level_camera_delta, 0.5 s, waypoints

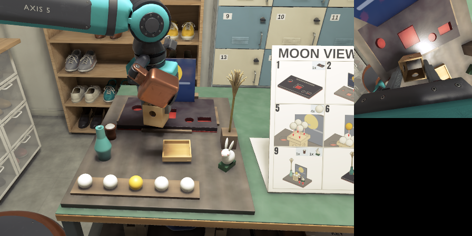R -52 342 604, 4 99 13, 96 0 -29, 52. Camera 433, 0 53 85, 100 0 0

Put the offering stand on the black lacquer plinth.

R525511571501472500495
